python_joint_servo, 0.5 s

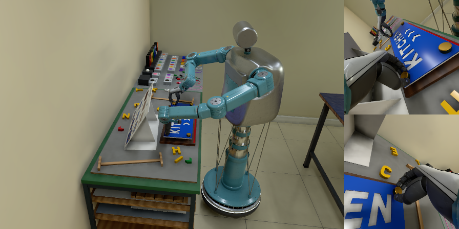R joints 68 49 -92 121 30 -101 121, 434 -260 899, 3 -2 -100, 69 -72 3, 21, tips 13 27 124, 24 63 126, 6 63 126. L joints 76 18 -81 44 115 -73 -88, 551 114 898, 0 -3 -100, 23 97 -3, 21, tips 16 -29 124, 24 -65 125, 7 -65 125. Torso joints 350. Base. Camera 811 1461 1820, -18 -85 -50, -98 19 2
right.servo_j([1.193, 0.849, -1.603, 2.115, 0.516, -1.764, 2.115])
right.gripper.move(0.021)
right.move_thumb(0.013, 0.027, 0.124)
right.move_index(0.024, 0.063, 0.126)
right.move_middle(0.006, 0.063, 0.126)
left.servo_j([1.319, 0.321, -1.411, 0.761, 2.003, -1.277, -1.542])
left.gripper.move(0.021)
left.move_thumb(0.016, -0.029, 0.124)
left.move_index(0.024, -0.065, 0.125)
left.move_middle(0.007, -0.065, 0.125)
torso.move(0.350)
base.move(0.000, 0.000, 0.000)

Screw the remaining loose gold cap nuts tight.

right.servo_j([1.264, 1.105, -1.729, 2.200, 0.394, -1.161, 1.542])
right.gripper.move(0.037)
right.move_thumb(0.014, 0.019, 0.124)
right.move_index(0.024, 0.072, 0.126)
right.move_middle(0.007, 0.073, 0.126)
left.servo_j([1.305, 0.586, -1.526, 1.313, 1.693, -0.752, -0.609])
left.gripper.move(0.035)
left.move_thumb(0.016, -0.021, 0.124)
left.move_index(0.024, -0.072, 0.125)
left.move_middle(0.007, -0.072, 0.125)
torso.move(0.351)
